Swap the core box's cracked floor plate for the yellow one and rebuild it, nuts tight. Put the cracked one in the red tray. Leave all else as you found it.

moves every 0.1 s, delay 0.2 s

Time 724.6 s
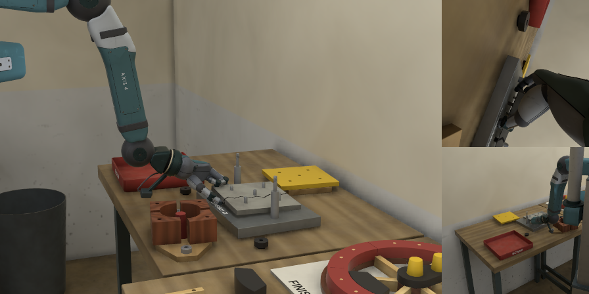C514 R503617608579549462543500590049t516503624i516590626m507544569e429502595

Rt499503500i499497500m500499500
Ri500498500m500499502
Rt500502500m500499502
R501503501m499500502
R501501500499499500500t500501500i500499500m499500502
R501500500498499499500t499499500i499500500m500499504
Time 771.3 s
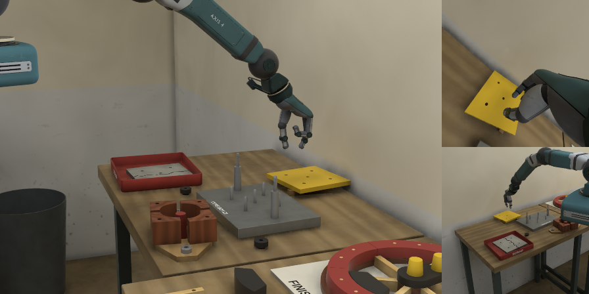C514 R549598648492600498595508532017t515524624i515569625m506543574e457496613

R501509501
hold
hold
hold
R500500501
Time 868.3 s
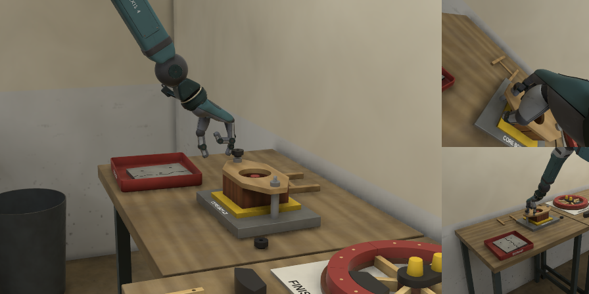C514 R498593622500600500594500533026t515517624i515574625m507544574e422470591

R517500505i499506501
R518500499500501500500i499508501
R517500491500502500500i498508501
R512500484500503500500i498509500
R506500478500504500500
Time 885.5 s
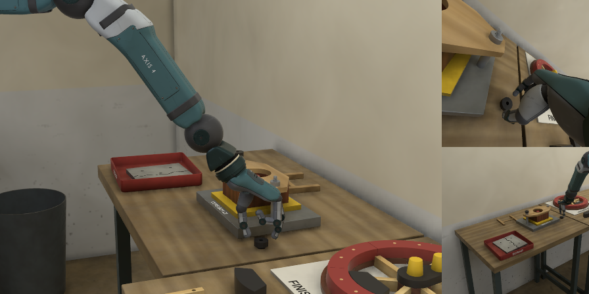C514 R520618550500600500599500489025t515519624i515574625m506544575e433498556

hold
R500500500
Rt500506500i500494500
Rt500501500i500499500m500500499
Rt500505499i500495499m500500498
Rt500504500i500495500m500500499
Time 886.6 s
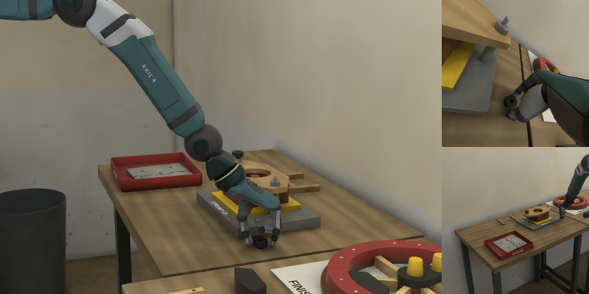C514 R520622550500600500599500489015t515525624i515568626m506544574e433502556

Rt500505499i500495499m500500499
Rt500509498i501491497m500500497
Rt501511498i502490497
Rt501511497i502489497m500500497
Ri501490498m500500497
Rm500500497
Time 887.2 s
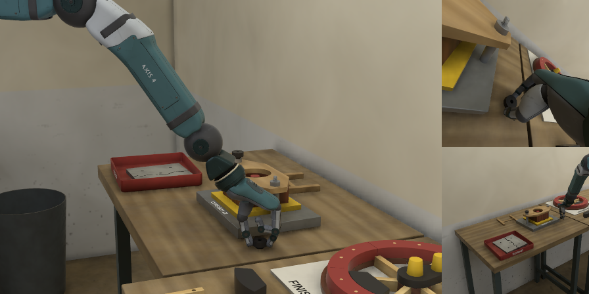C514 R520622550500600500599500489013t515526624i516565625m507544572e433502556

Rt501511498m500500497
hold
R500499500i502489497m500500497
R500495500
R500488500
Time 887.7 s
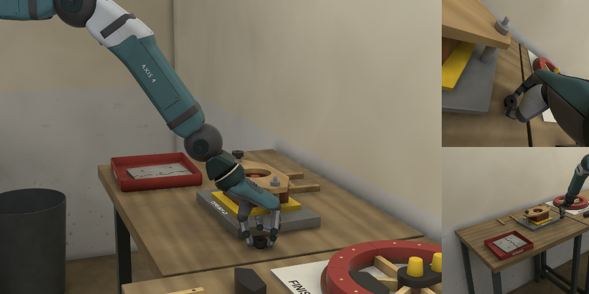C514 R520622550500600500599500489013t515526624i515565626m507544568e433502556

R500470500m500500497
R500453500
R500443501
R501443503m500501499
R505449514500498501500
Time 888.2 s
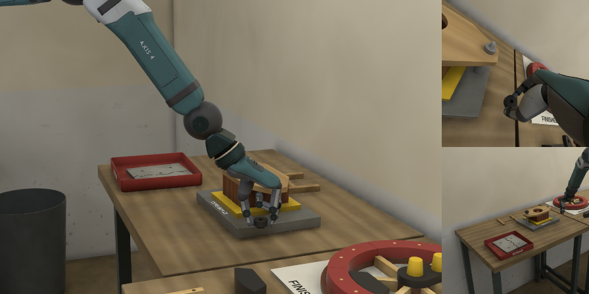C514 R520607550500600500599500489013t515526624i515565626m507544563e432492556

R509457526500495501500
R514472539500493500500
R517487547500492500500
R516497544500493500500
R513501535500495500500
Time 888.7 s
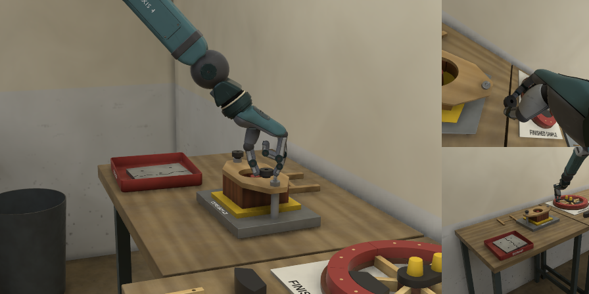C514 R524586561500600500600500496013t515526624i515565626m507545563e428476561

R508505523500497500500
R504510514500498500500
R502510507
R501507503
hold
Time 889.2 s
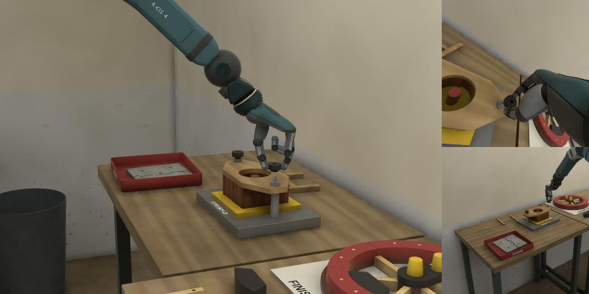C514 R529589575500600500600500503013t515526624i515565626m507545563e431482568

hold
hold
R500501501
R500502501
R500503501
R500505501
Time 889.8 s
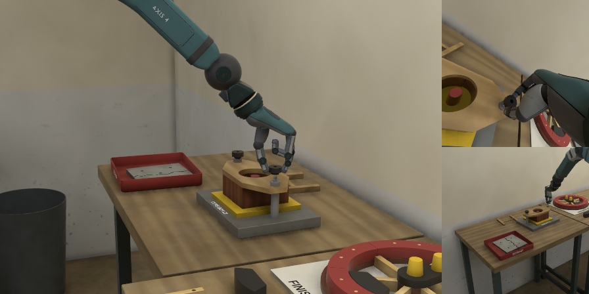C514 R529590575500600500600500503013t515526624i515565626m507545563e431483568

R500506500
R500506500500500500500
hold
hold
hold
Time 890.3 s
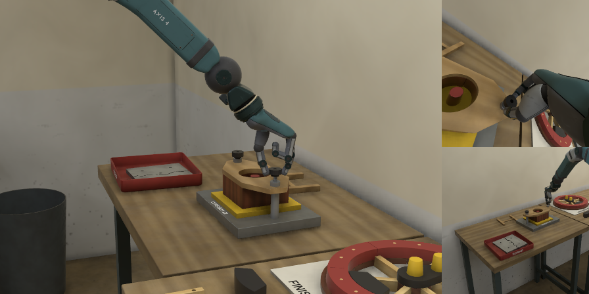C514 R530591576500600500600500504013t515526624i515565625m507545563e431485568

R499500500
R500498501
R500501501
R500505501
R499505500
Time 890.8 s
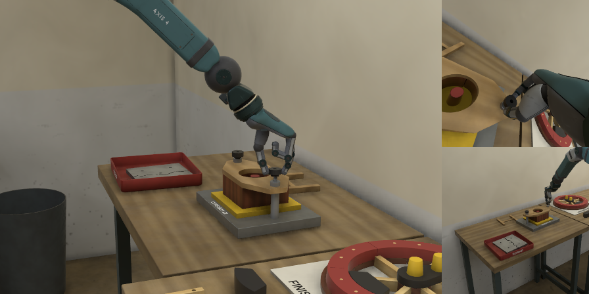C514 R530591576500600500600500504014t516526624i515565625m507545563e431484568

hold
hold
R499498499
R499492499
R500493500
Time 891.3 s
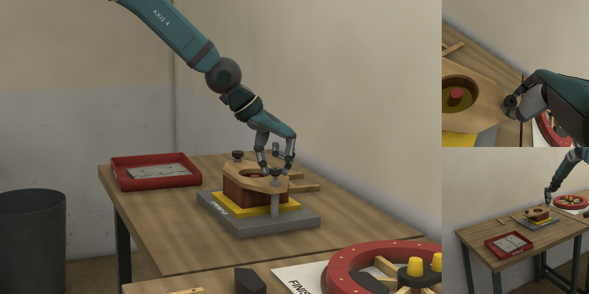C514 R530592576500600500600500504013t516526624i515565625m507545563e431485568

hold
hold
R500499500
hold
R501501498
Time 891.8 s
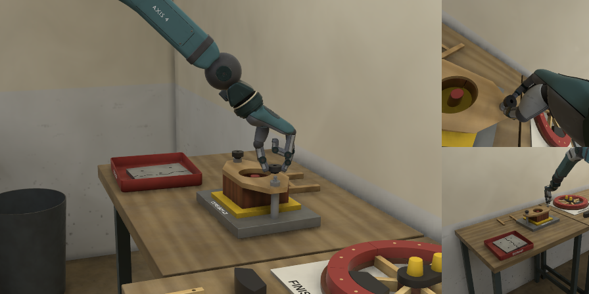C514 R529590576500600500600500504014t516526624i515565625m507545563e431483568

R502503497
R501505498
R500506499
R500506500
R500506500
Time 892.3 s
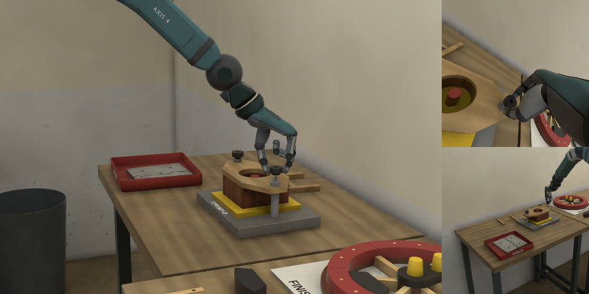C514 R530590575500600500600500503014t516526624i515565625m507545563e431484568

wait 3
Rt500505499i501495499
Rt501500500i500499500
Rt500498500i500502500
Rt500496500i500504500
Rt500491500i500511500m500499503
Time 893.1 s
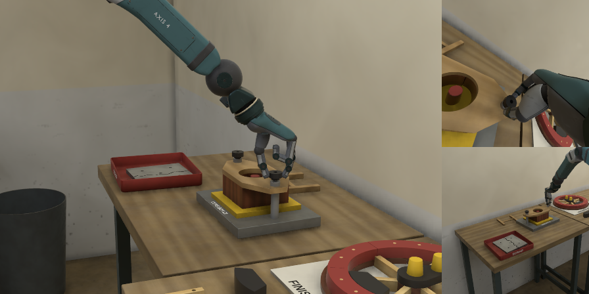C514 R530593575500600500600500503015t516525625i516565626m507545563e432486568

Rm500499506
Rt500496500
Rm500500506
Rm499500506
hold
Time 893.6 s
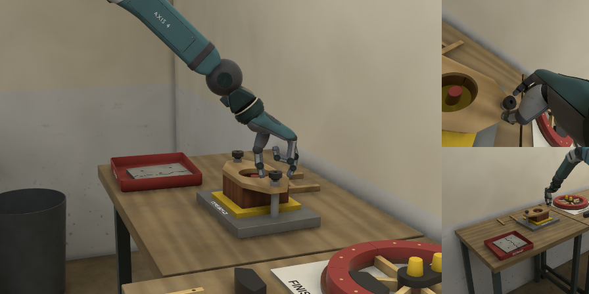C514 R530593575500600500600500503028t516516625i515576626m507544568e432486568

R496500501
R490500502m500500501
R489499502
hold
hold
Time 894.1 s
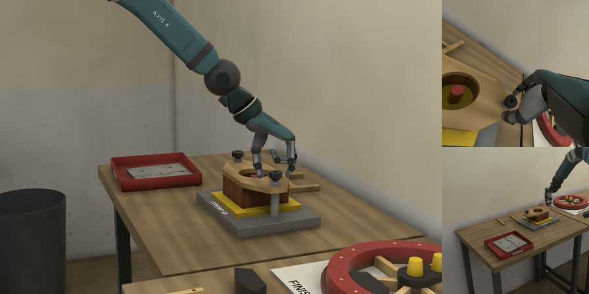C514 R528593575500600500600500504028t516517625i515577626m506544574e431484568

Ri500498500
R499500500
R497500497i500497499
R493500491500501500500
R489500487500502500500
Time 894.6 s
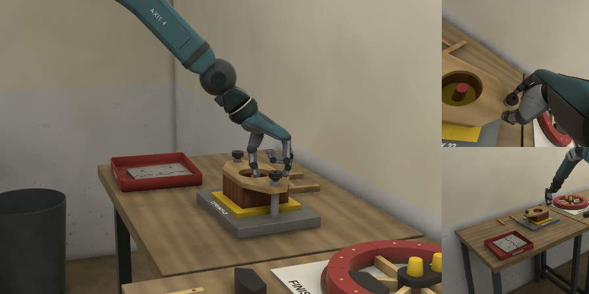C514 R527593576500600500600500504029t516517625i515578626m506544574e431483568

R485500488i500494500
R482500493i500491500
R481500500
R484500507500499500500i501491499
R488500512500498500500
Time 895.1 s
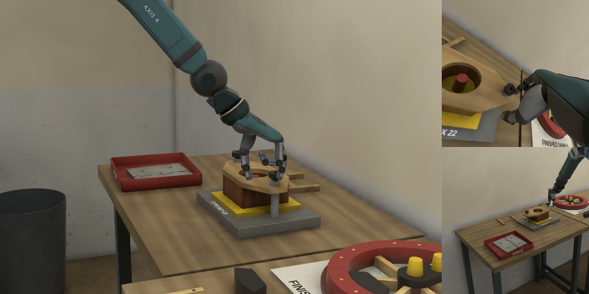C514 R521593571500600500600500502030t516517625i514580625m506544574e429478566

R494500515500497500500
R501500516500497500500i500503501
R506500514i500504501
R512500511500498501500
R516500506i500503500
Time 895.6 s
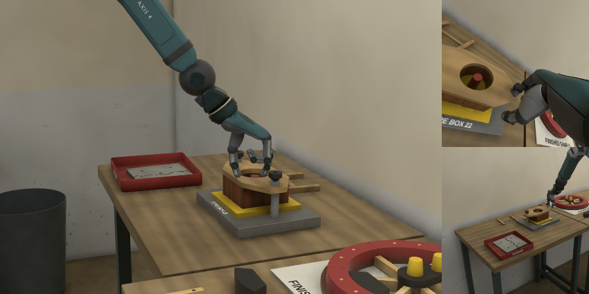C514 R517593577501600500600499505026t516517625i515572625m506543574e428475569

R518501500500500500500
R516501493i499507501
R513501487500502500500i498508501
R507500482500503500500i497508500
R500501478501504500500i497504500
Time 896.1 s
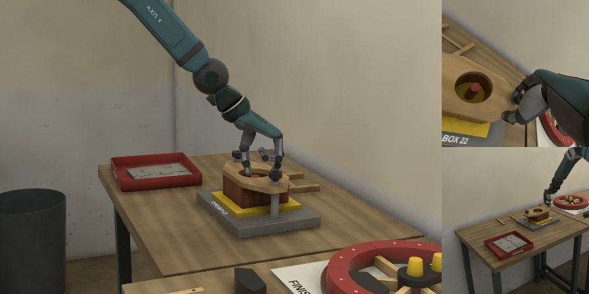C514 R523593580500600499600500507025t516517625i517572625m506544574e430481570

R493500480i498499499
R486500487500502500500i499496500
R484500494i500495500
R483500500i501494500
R484500505500499500500
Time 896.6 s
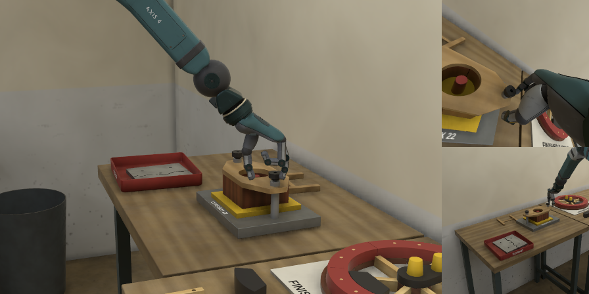C514 R523593572500600500600500502031t516517625i513582625m506544574e430480566

R488500512500498500500i502493499
R493501516500497500500
R501500517500497500500
R507500514i500501501
R512500511500498500500
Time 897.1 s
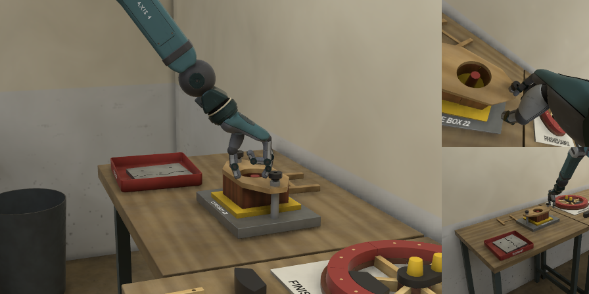C514 R516593575501600500600499504027t516517625i515575625m506543574e428475568

R516500506500499500500i500504501
R518501500
R516501493500501500500i499507500
R513501487500502500500i499508500
R507500482500503500500i498508500
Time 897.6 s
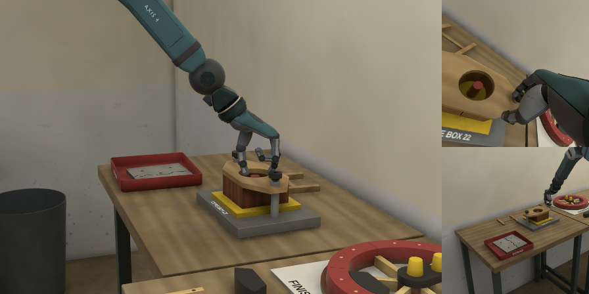C514 R522593580500600500600500507025t516517625i516572625m506543574e430480570

R500500478500504500500i497504500
R492500480i497499500
R486500487500502500500i498496500
R484500494i500494500
R483500500i501494500
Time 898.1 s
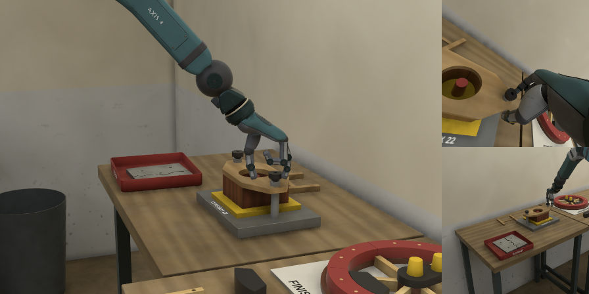C514 R524593573500600500600500503031t516517625i514583625m506544574e430481567

R485500506i502494500
R488500512500498500500i502494500
R494501516500497501500i502495500
R501501518500497500500i501498500
R507500514500498500500i500501500
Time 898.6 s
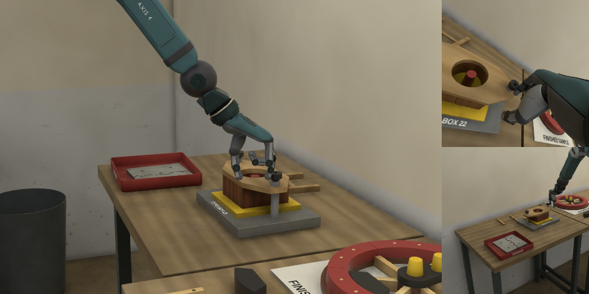C514 R517593573501600500600499503028t516517625i514576625m506543574e428475567

R512500510500498500500
R516500505i500503500
R518500500500500500500
R517500494500501500500i499507501
R513501487500502500500i498508501
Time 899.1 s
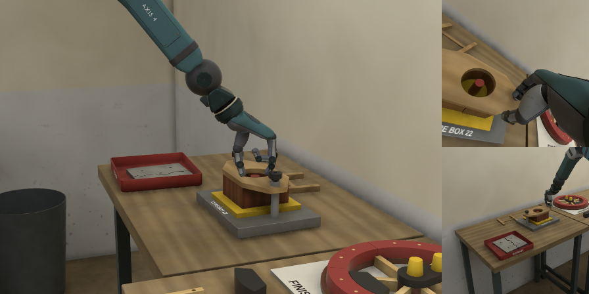C514 R520593580500600500600500507025t516517625i516571625m506543574e429478570

R508500485500503500500i497509501
R503501487i497505500
Ri498500499
R499500498i499497499
Ri500496499
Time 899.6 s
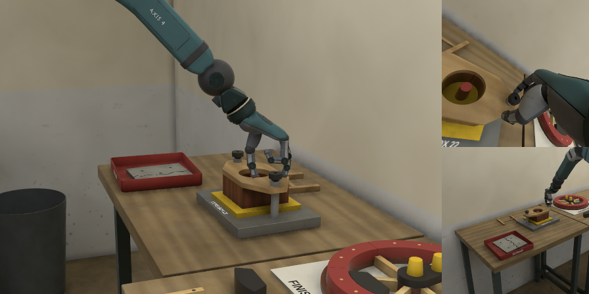C514 R526593576500600500600500505030t516517625i515582626m506544574e431482569

Ri500495500
R497500493500501500500i501494500
R494500488500502500500i501493500
R489500487500502500500i501492500
R485500490i501491500
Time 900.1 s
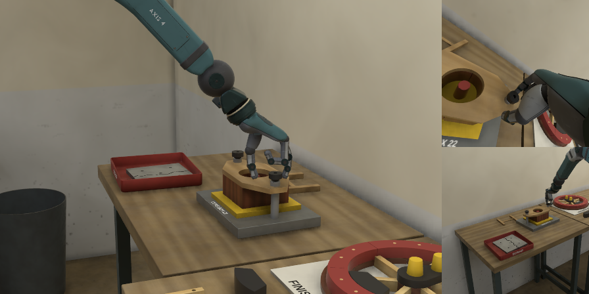C514 R526593575500600500600500504030t516517625i514582625m506544574e431482568

R482500497i501490499
R482500504i501491499
R485500510500498500500
R490500514i501498500
R497500515500497500500i500503501
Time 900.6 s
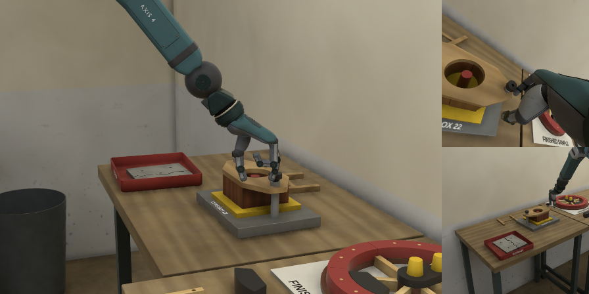C514 R519593571500600500600500502027t516517625i515574625m506543574e429477566

R504500515i500504501
R510500513500498500500
R514500509i500503500
R516501503
R517501497i499506500
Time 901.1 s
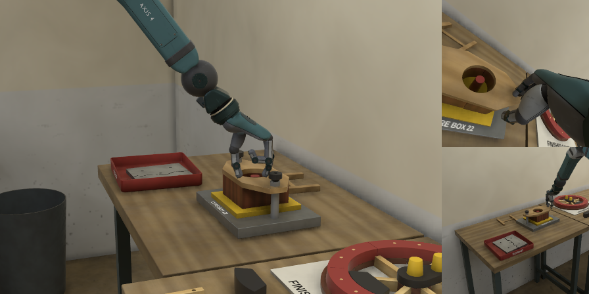C514 R518593579501600500600499506026t516517625i516573625m506543574e429477570

R515500490500502500500i498508501
R511500484i498509501
R504500480500503500500i497507500
R496501478500503500500
R489501483500503500500i498498499
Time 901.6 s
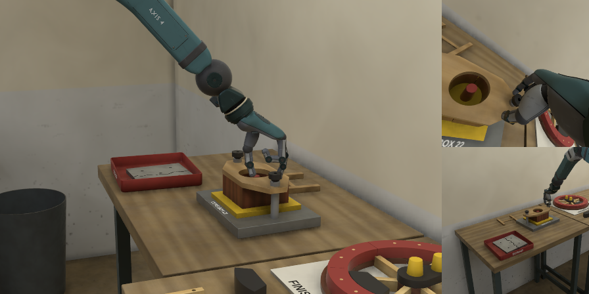C514 R525593578500600500600500506029t516517625i516579626m506544574e431482569

R485500490i499496500
R483500497i500495500
R483500503i501493500
R486500509500499500500i502494500
R490500515500497501500i502494500
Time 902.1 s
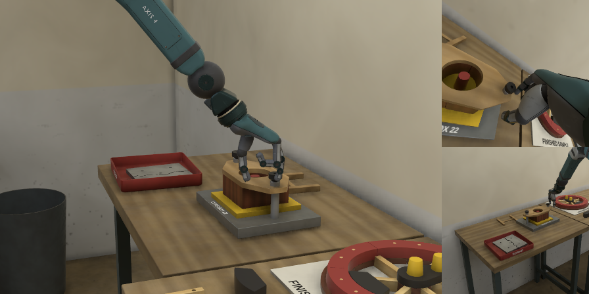C514 R520593571501600500600499502030t516517625i513581625m506544574e429478566

R498500517500497501500
R504500516500497500500i501499500
R510501512i500501500
R514500508500499500500i500502500
R516500503
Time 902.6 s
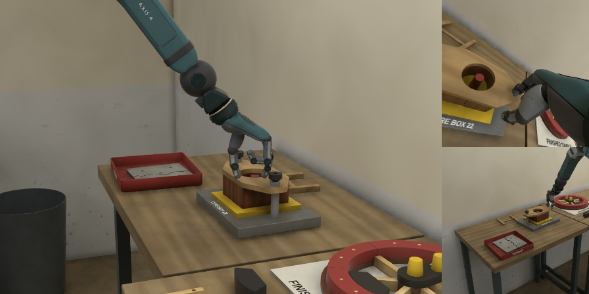C514 R517593578500600500600500505027t516517625i515574625m506543574e429476569

R518500497i499505501
R515500490500502500500i499507501
R511500486i498508501
R506500486500502500500i497507500
R502501490i497502499
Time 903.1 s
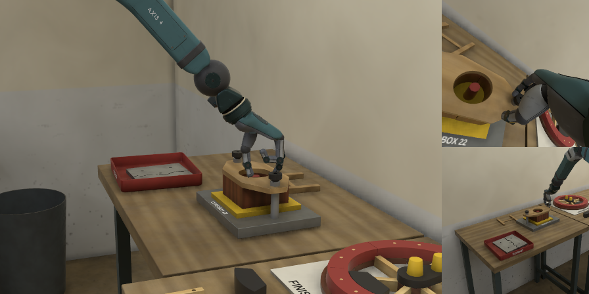C514 R524593580500600500600500506026t516517625i517574626m506544574e430481570

Ri498499499
R499500499i499497500
R499500498i500496500
R497500493500502500500i500494500
R494500488i501494500
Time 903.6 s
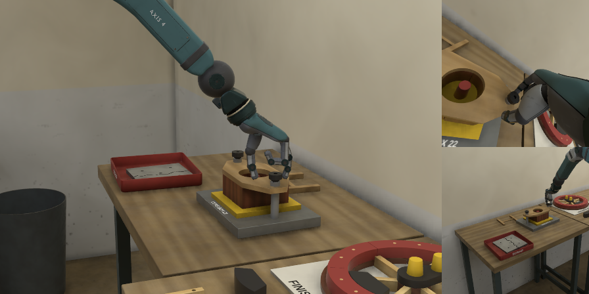C514 R526594576500600499600500505030t516517625i514582625m506544574e431483568

R489499487500502500500i501493500
R484500490i501492499
R482500497i502490499
R482500504i502490499
R485500510500499500500
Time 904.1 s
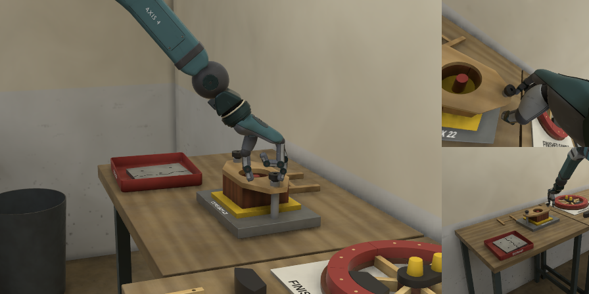C514 R522593571500600500600500502030t516517625i514581626m506544574e430479566

R490500514500498500500
R497500515500497500500i500503501
R504500516500497500500i500504501
R510501513i500504501
R514500509500499500500
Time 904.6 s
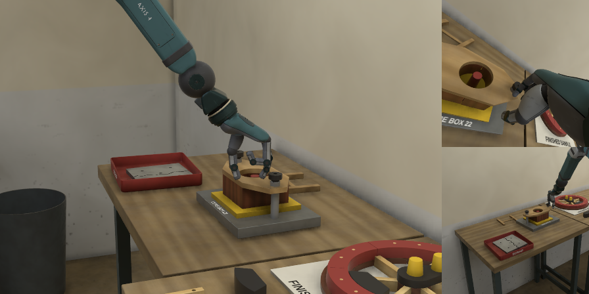C514 R516593576501600500600499504026t516517625i516572625m506544574e428475568

R516500503i499503500
R517500497i499505500
R515500490500502500500i498506500
R510500485500503500500i498507500
R504500481500503500500i497505500
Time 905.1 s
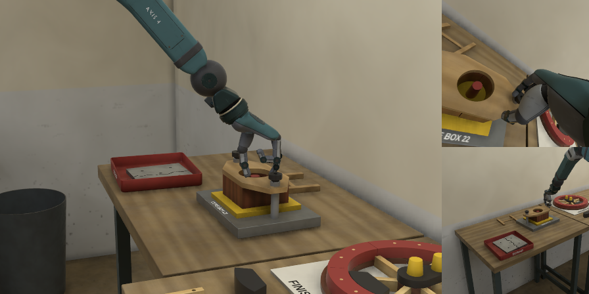C514 R523594580500600500600500507025t516517625i517572625m506544574e430481570

R497501479500503500500
R491501483500503500500
R486501489i499495500
R483500495i500494500
R482500500i501493500
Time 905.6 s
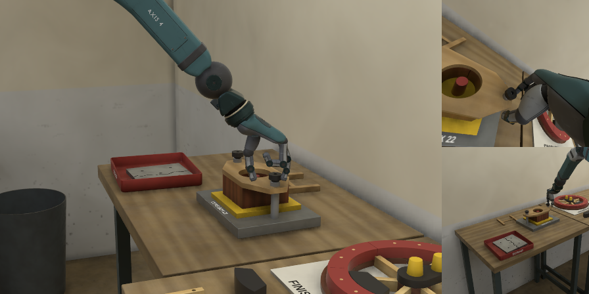C514 R524594572500600500600500502031t516517625i514582625m506544574e430481567

R483500508500499500500i502492500
R486499516500497500500i502493499
R494500521500496500500m500500501
R503500521500496501500i501500500
R512500517i500503501
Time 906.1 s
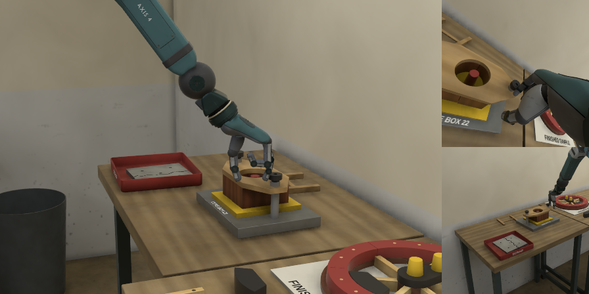C514 R516594574501600500600499503027t516517625i515575625m506543574e428475568

R519500512500498500500
R521501504500500500500
R521500495
R514500486500502500500
R505499482500503499500
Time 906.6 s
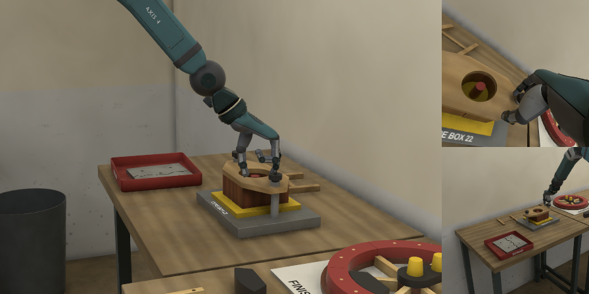C514 R522594581500600500600500508028t516517625i515576626m506543574e430480571

R499499482500503499500
R494500483500503500500
R490500485i500495499
R485500488500502500500i500493499
R482500494i500491499
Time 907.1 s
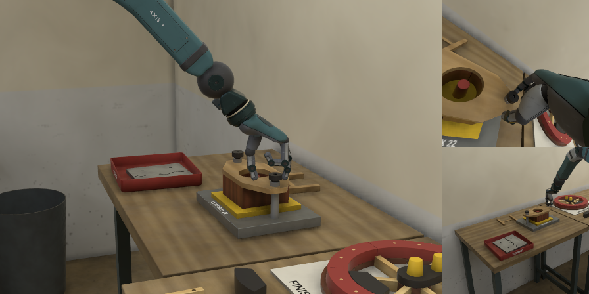C514 R525594574500600500600500503030t516517625i515582626m506543575e431482568

R480500501500500500500i501490499
R482500509500498500500i501491499
R487500515500497500500i501496500
R494500519500497501500i500502501
R502500521500497501500i500504501
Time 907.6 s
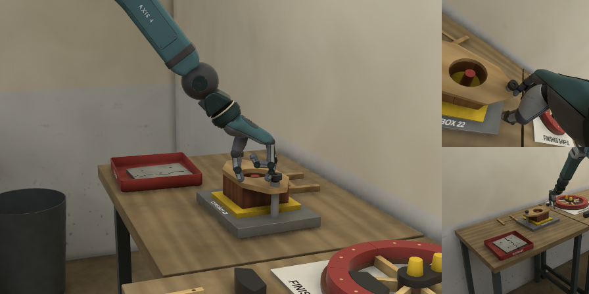C514 R517594572501600500600499502026t516517625i515573625m506543574e429476567

R511500518500497500500
R518500513
R522500504
R521500495500501500500
R513500486500502500500
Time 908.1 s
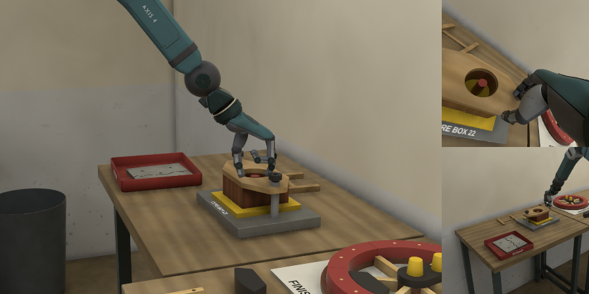C514 R520594581500600500600500507027t516517625i515576625m506543575e429479571

R505499482500503500500
R499499482500503499500
R495500482500503500500
R490500484500502500500i499495500
R485500488500502500500i499493499
